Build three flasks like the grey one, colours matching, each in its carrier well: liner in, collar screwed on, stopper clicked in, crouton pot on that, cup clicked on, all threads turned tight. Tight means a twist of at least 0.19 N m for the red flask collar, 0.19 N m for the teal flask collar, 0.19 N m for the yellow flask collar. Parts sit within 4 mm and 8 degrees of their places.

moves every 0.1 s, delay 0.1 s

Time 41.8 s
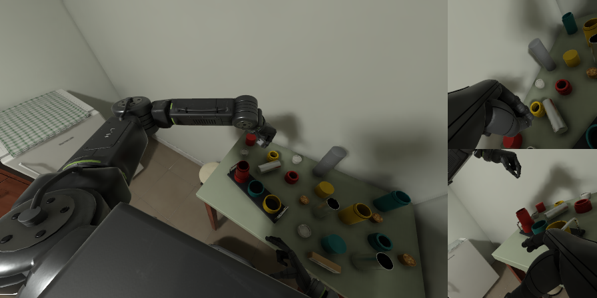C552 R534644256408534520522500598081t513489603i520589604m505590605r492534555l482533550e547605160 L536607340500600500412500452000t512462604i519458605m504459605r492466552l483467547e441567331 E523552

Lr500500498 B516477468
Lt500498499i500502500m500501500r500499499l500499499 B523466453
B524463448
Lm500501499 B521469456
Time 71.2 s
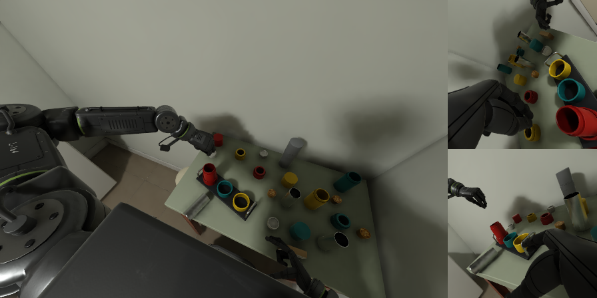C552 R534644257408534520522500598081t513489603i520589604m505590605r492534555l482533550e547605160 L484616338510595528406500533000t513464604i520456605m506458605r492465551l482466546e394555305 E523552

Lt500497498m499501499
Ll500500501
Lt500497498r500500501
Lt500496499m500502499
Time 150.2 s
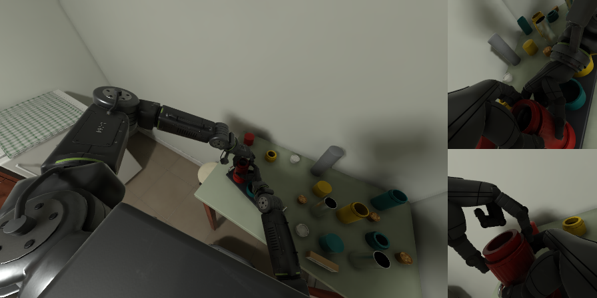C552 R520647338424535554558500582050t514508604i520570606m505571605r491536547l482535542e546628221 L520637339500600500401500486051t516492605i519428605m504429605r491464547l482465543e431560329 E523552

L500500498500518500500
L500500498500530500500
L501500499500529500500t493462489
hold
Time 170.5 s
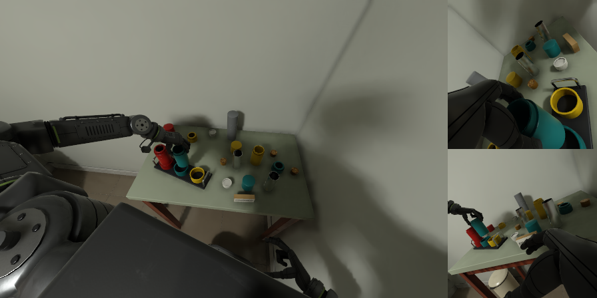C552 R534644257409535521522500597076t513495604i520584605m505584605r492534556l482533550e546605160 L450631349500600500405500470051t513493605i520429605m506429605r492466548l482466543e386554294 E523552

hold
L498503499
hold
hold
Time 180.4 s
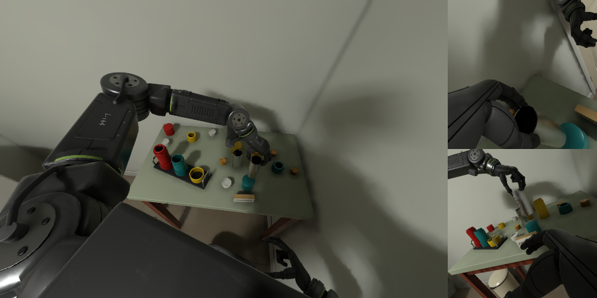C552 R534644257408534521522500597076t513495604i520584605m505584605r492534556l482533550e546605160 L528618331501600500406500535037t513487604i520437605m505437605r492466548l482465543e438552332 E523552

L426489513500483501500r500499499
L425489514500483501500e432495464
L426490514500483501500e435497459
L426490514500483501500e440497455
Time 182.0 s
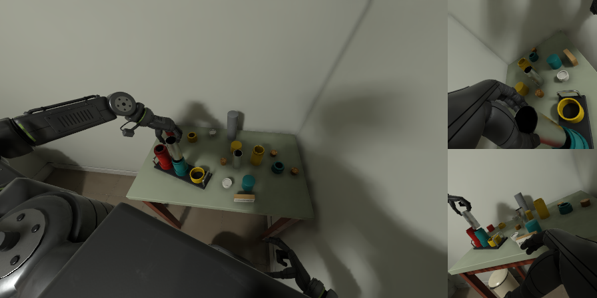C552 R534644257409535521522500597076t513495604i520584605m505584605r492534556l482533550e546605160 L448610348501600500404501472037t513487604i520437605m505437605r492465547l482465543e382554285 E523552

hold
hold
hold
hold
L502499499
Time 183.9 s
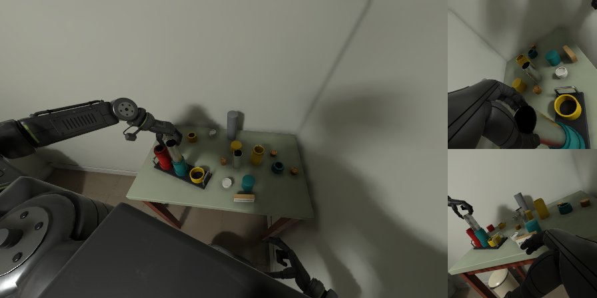C552 R534644257409535521522500597076t513495604i520584605m505584605r492534556l482533550e546605160 L447615348500600499404500471037t513487604i520437605m505437605r492465547l482465543e382554287 E523552

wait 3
L500502499t500488498i500505499m499505499
L500500499500501500500t500496500i500502500m500502500
L501499500t500501500i500499500m500499500
L501498500t500501500i500499500
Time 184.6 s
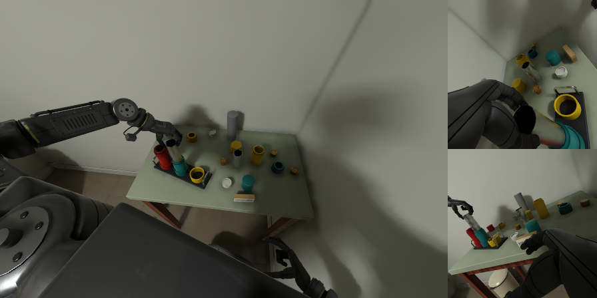C552 R534644257409535521522500597076t513495604i520584605m505584605r492534556l482533550e546605160 L447615348500600499404500471038t513488604i520437605m505437605r492465547l482465543e382554287 E523552

L500494499501500498500t500502500i500498500m500498500
L500488499502500496500t500502500i500497500m500498500
L500484498503500494500t500504500i500496500m500496500
L500483499503500494500t500496500i500503500m500502501r500502508l500502507
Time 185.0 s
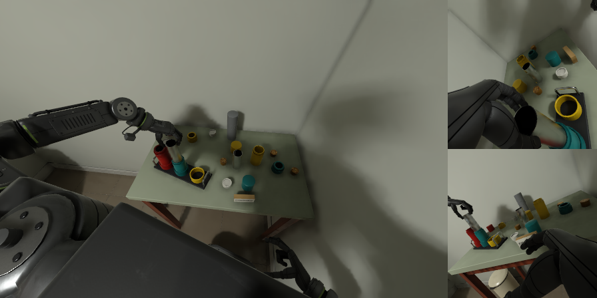C552 R534644257409535521522500597076t513495604i520584605m505584605r492534556l482533550e546605160 L447614348501600499404501472042t513490604i520435605m505436605r492465547l482465543e382554285 E523552

L500487499502501495500t500489500i500510500m500509501
Lt500487500i500512500m500511500
Lt500488500i500511500m500511500
Lt500490500i500506500m500506500
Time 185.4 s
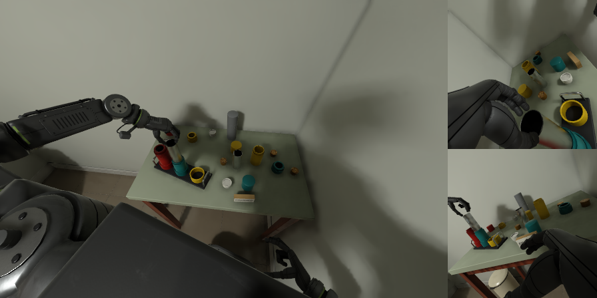C552 R534644257409535521522500597076t513495604i520584605m505584605r492534556l482533550e546605160 L447609348507600502404508472029t513483604i520442605m505441606r492467555l482467550e381554283 E523552

Lt500497500m500504500
Lt500497500i500501500
Lt500498499i499502499m500503499
Lt501493498i499505499m500505498r500499499l501500499
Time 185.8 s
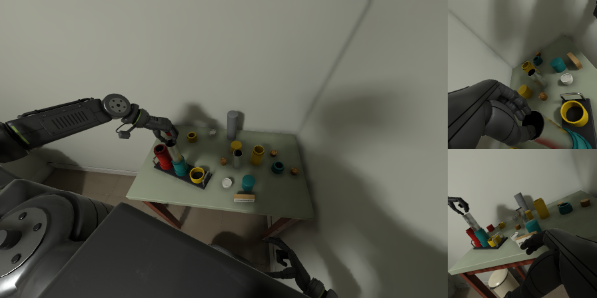C552 R534644257409535521522500597076t513495604i520584605m505584605r492534556l482533550e546605160 L447609348508600502404508473014t513475605i520448605m505448605r492467555l482467550e381554283 E523552

Lt500499500i500501500m501500500r500500501l501500500
Li500499501m500498501r500500501
hold
hold
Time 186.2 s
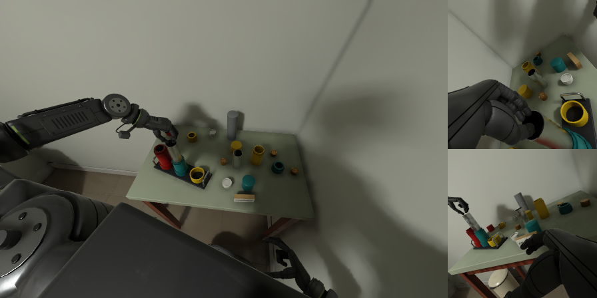C552 R534644257409535521522500597076t513495604i520584605m505584605r492534556l482533550e546605160 L447609348508600502404508473012t513473604i520449606m505449605r492466556l483467550e381554283 E523552

L501505498
L500510498
L499513497
L499513498
L499513498
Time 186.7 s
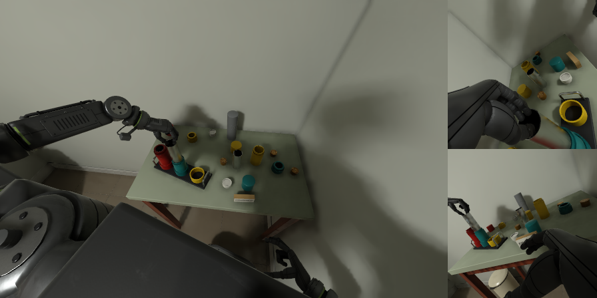C552 R534644257409535521522500597076t513495604i520584605m505584605r492534556l482533550e546605160 L447612348508600502404508473012t513473604i519449606m505448605r492466556l483467550e381554283 E523552

L499515498
L499517499i501499499
L499520500t500505502i501498500m500495502
L498523500t500507502i501498500
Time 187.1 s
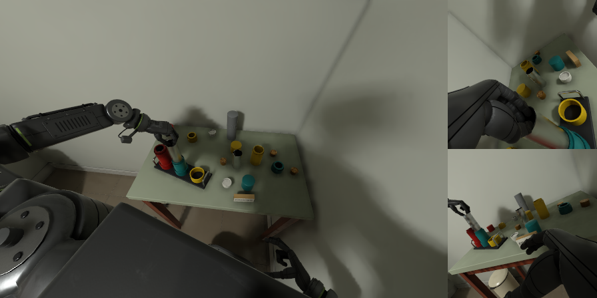C552 R534644257409534521522500597076t513495604i520584605m505584605r492534556l482533550e546605161 L447613348509600503404509473005t513469603i519450605m505452604r492466556l483467550e381554284 E523552

L497526500t500510502i501498500m501495502
L497527500t500512503m501496503
L497527500t500514503i500498500
L497528500t500516503i500498501m500496503
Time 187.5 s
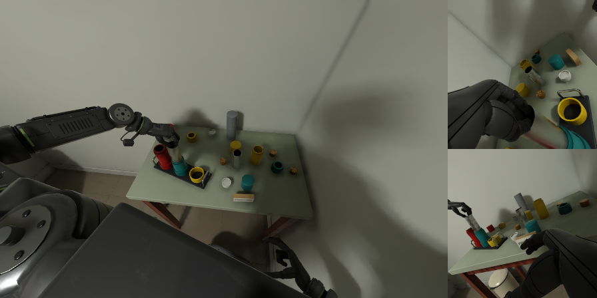C552 R534644257408534521522500597076t513495604i520584605m505584605r492534556l482533550e545605161 L446617348509600504404510473003t513465602i520449605m505449604r492466556l483467550e381554285 E523552

L497528500t500517503m500495503
L497530500t500518503
L496533500t500519503i500497501m500494504
L496535500t500520503m500493504
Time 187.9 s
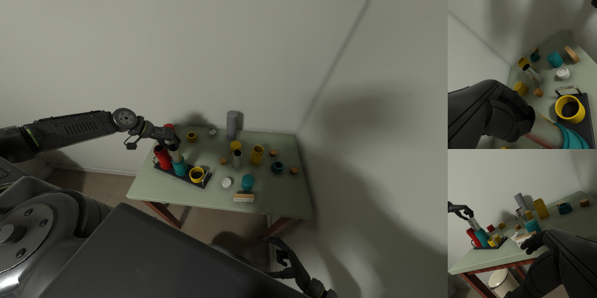C552 R534644257408534521522500597076t513495604i520584605m505584605r492534556l482533550e545605161 L447621349509599504404510473004t512467603i520450605m505451604r492466556l483467550e381554287 E523552

L497536500t500520503i501495501m500492504
L497536500t501521503m500491504
L498536500t501521503m500490505
L498535499t501522503i501493502m501489505
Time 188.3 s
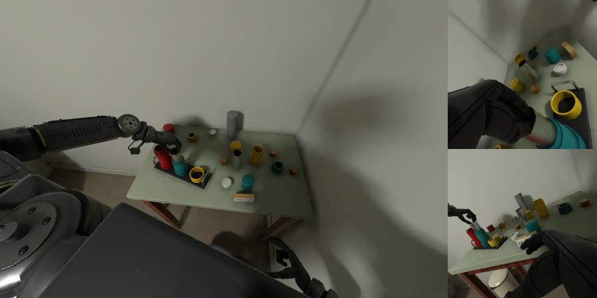C552 R534644257408534521522500597076t513495604i520584605m505584605r492534556l482533550e545605161 L447628349509599504404510473005t512469604i519451604m505452604r492466556l483467550e383555289 E523552

L498535499t501522502m501488505
L498533499t501522502i501492503m501487505
L497531499t501522502m500486505
L497526499t501523502i502491502m500485505
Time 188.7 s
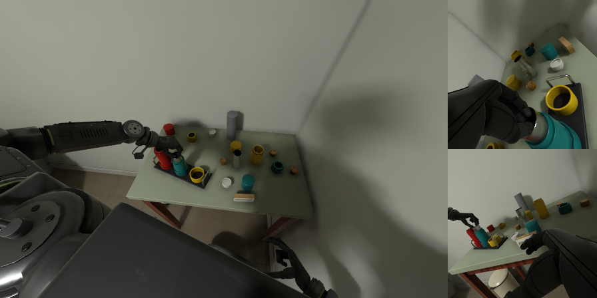C552 R534644257408534521522500597076t513495604i520584605m505584605r492534556l482533550e545605161 L447635349509600504404510473006t513471604i519451605m505453604r492466556l483467550e384555292 E523552

Li502491502m500484505
Li502490501m500483504
Lt501524501m501482504
Lt501525502i503489502m501481505
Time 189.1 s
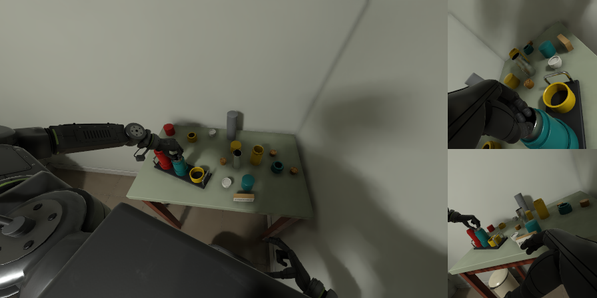C551 R534644257408534521522500597076t513495604i520584605m505584605r492534556l482533550e545605162 L446637349509600504404510473006t513470604i519451605m505453604r492466556l483467550e385555294 E523552

Lt501526502i503489502
Lt501527502i503489502m500480505
Lt501528502i503489502
L499514500t500513503i502495502m500491505
L499508500t500503502i501501501m500499503
L499499500t500502501m500498502
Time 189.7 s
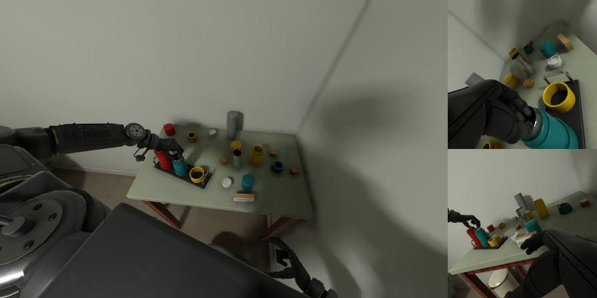C551 R534644257408534521522500597076t513495604i520584605m505584605r492534556l482533550e545605162 L446637349509600504404510473005t513469604i520450605m505452604r492466556l483467550e385555294 E523552

L499489500t502484494i499507497m499506497r500500499l500500499
L500480500499501502500t503476489i497511495m499510495r500500498
L504473500t501491497i499500500m500500499
L510473499500499501500t499523505i502479503m501478504r499500500
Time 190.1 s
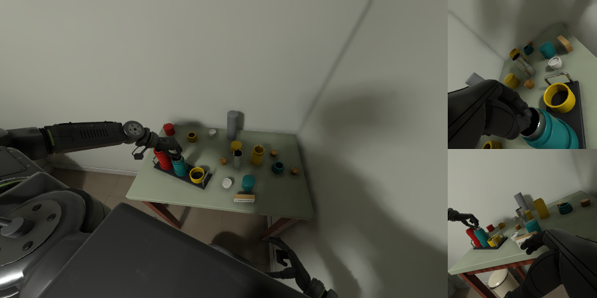C552 R534644257409535521522500597076t513495604i520584605m505584605r492534556l482533550e546605159 L446634347508600502404508473000t513459601i519454604m504457602r492466554l482467549e385555290 E523552

L527480498500497501500t499542504i503468502m501465503l500500501
L544488500500495501500t499541502i500469500r500500501
L560496501500493501500m500481499
L570500502500491501500
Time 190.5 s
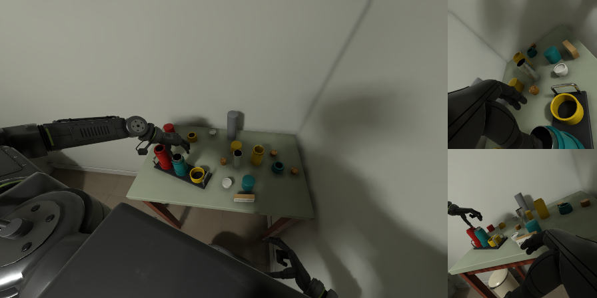C552 R534644257409535521522500597076t513495604i520584605m505584605r492534556l482533550e546605160 L454628348507600502405507470062t512498605i521422606m505424606r492467555l482467550e385554291 E523552

L576503501499490500500e532500549
L579504501500490500500
L579504501500490500500m500499500
L579505500500490501500
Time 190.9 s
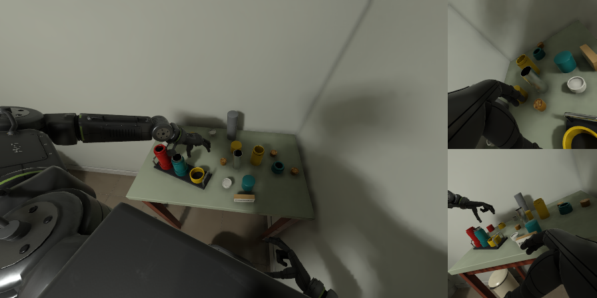C552 R534644257409535521522500597076t513495604i520584605m505584605r492534556l482533550e546605160 L476630348505600502408505461073t512504604i520418606m505418605r492467555l482467550e393555304 E523552

L579505501500490500500
L579506501500490500500
L579506501500490500500
L579506501500489500500e567520534
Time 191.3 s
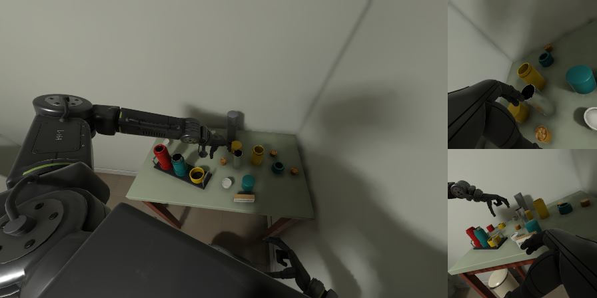C552 R534644257409535521522500597076t513495604i520584605m505584605r492534556l482533550e546605160 L499631349503600502412504452073t512504604i520418606m505418605r492467555l482467550e409558319 E523552

L579506501500489501500
L578506501500489501500
L578505501500490501500
L578506501500490501500
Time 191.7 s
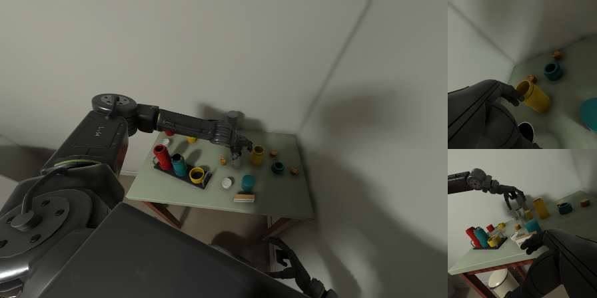C552 R534644257409535521522500597076t513495604i520584605m505584605r492534556l482533550e546605160 L523633349502600501418502443073t512504604i520418606m505418605r492467555l482467550e429564328 E523552

L577507501500490501500e581515506
L577509501499489501500
L576513501499489501500
L573519501500490501500
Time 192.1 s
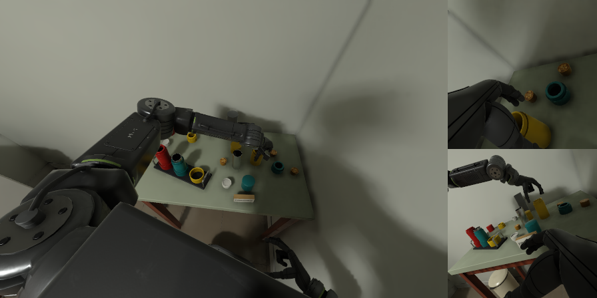C552 R534644257409535521522500597076t513495604i520584605m505584605r492534556l482533550e545605160 L546636350501600500424501435073t512504604i520418606m505418605r492467555l482467550e453569331 E523552

L565531501500491500500
L553541500500493500500
L536543500500495500500
L520539500e534522477
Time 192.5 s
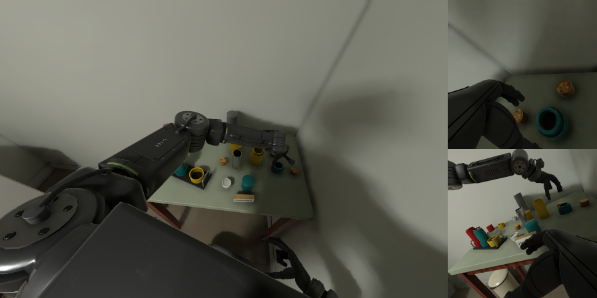C552 R534644257408534521522500597076t513495604i520584605m505584605r492534556l482533550e545605160 L566645350500600499430500429073t512504604i520418606m505418605r492467555l482467550e476575326 E523552

L507527500e519513486
hold
hold
hold
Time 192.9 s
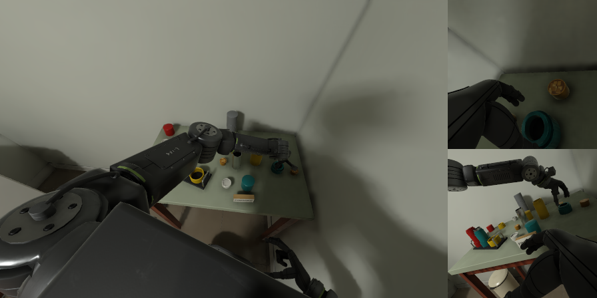C552 R534644257408534521522500597076t513495604i520584605m505584605r492534556l482533550e545605160 L569653350500600500431500428073t512504604i520418606m505418605r492467555l482467550e484581320 E523552

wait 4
L498499500
L497499500
hold
hold
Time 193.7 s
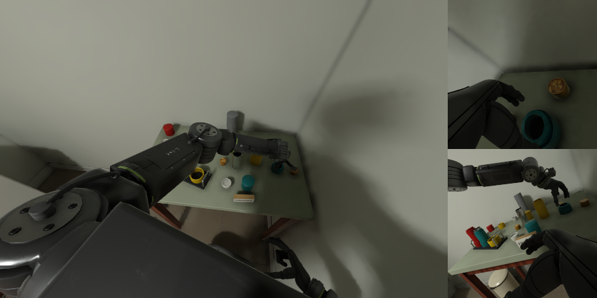C552 R534644257408534521522500597076t513495604i520584605m505584605r492534556l482533550e545605160 L569654350500600500431500427073t512504604i520418606m505418605r492467555l482467550e484581320 E523552

hold
hold
L498506500
L498512501
L498520501
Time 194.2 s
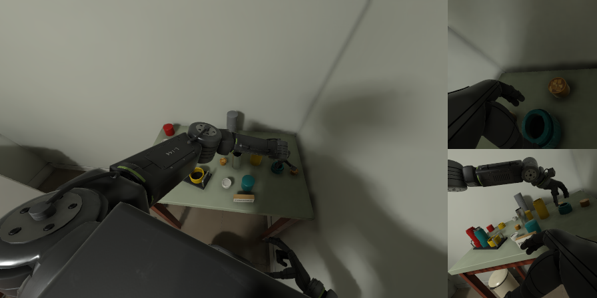C552 R534644257408534521522500597076t513495604i520584605m505584605r492534556l482533550e545605160 L569654351500600500431500427073t512504604i520418606m505418605r492467555l482467550e484581320 E523552

L499523501t500496500i500502500m500502500
L499524499t500494500i500504500m500505500
L499520499t500494500i500504500
L499514499t500494500i500504500m500505500
